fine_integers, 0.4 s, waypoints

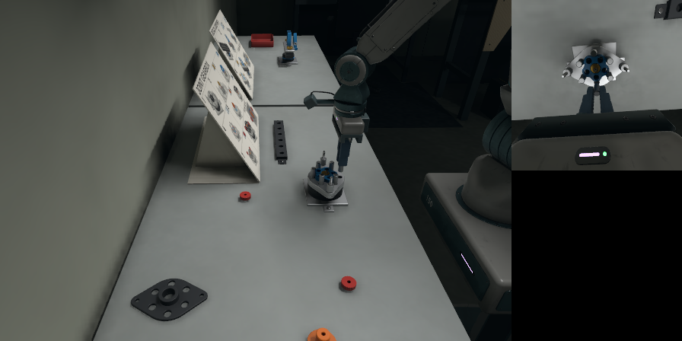R 387 -107 102, 0 0 -100, 1 -100 0, 10. Camera 572 650 563, 2 -84 -55, -100 -2 -1
38707,-10711,10242,31403,221,33,1039

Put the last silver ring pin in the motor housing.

38783,-10760,9886,31404,219,48,39
